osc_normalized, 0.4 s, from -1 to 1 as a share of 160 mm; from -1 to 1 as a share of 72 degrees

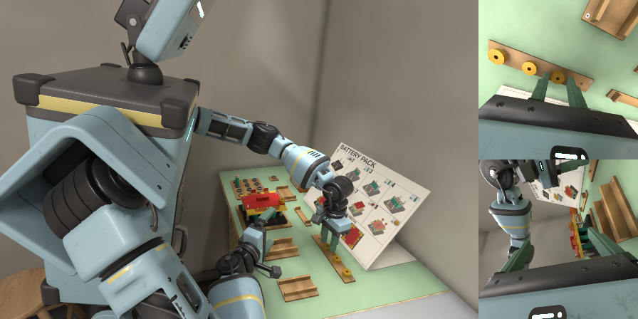R 328 62 129, 61 79 0, 1 -1 -100, 110. L 533 84 33, 0 1 -100, -28 96 0, 35. Base. Camera 183 -563 633, 7 91 -40, 100 -8 0

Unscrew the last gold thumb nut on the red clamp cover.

[0.000, 0.000, 0.000, 0.000, 0.000, 0.000, -1.00, -0.192, 0.299, 0.306, -0.001, 0.000, -0.174, 0.37, 0.000, 0.000, 0.000]
